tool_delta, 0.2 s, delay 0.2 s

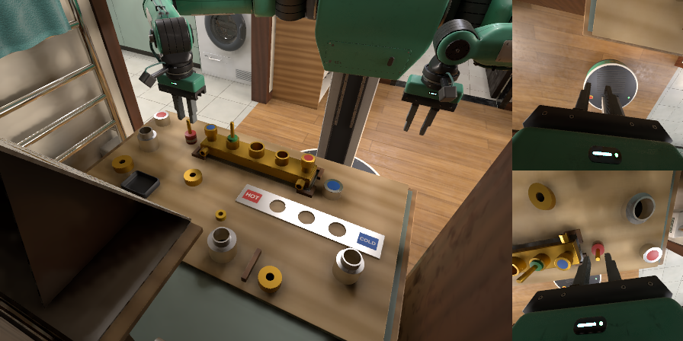R -180 461 678, 0 100 -1, -90 1 43, 28. L 399 442 609, 0 100 0, -90 0 43, 26. Camera 560, 1 70 72, 100 -1 0

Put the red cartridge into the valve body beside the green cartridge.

R500501524500500500500 L500500500
